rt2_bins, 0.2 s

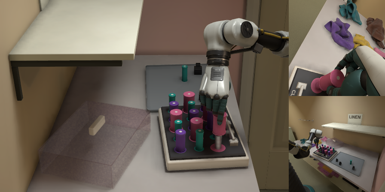R 471 -265 150, -3 0 -100, 64 77 -2, 20, tips 15 23 125, 15 70 126, 7 45 64, -10 42 58, -21 41 53. Base. Camera 1167 652 826, -40 -79 -47, -89 46 -3

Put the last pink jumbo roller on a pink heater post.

0 128 128 120 128 130 128 244 128 128 128 128 128 128 128 128 128 128 128 128 128 128 128 128 128 128
